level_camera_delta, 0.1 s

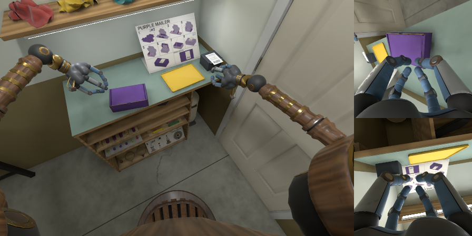R 237 665 744, -49 46 75, -68 -73 1, 29, tips 0 -24 179, 25 0 179, 0 24 179, -24 0 179. L -409 643 614, 57 81 12, -43 42 -80, 20, tips 0 20 179, 20 0 179, 0 -20 179, -19 0 179. Base. Head -7 57. Camera 1646, 0 84 54, 100 0 0

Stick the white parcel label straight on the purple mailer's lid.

R532509548521503497501t500500500i500500500m500500500r500500500 L480500520499496501499t500500500i500500500m500500500r500500500 B500500500
